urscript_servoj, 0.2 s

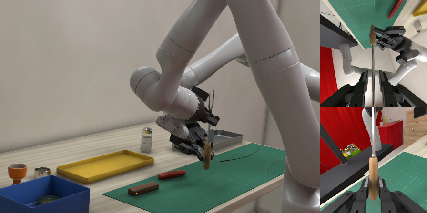R joints 5 67 -31 64 -26 91 111, 419 22 97, -76 51 -40, 63 74 -25, 18. L joints -19 27 -9 124 -67 76 -15, 384 110 223, -4 -94 -34, 96 -13 25, 24. Camera -153 1389 501, 46 -87 -18, -87 -48 7
servoj([0.0846, 1.1749, -0.5355, 1.1117, -0.4609, 1.5956, 1.9404]) # right
rq_move(200) # right
servoj([-0.3249, 0.4672, -0.1505, 2.1605, -1.1660, 1.3280, -0.2632]) # left
rq_move(183) # left

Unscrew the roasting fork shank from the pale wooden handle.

rq_move(255) # right
servoj([-0.2689, 0.5314, -0.1743, 1.9932, -1.0220, 1.3693, -0.2537]) # left
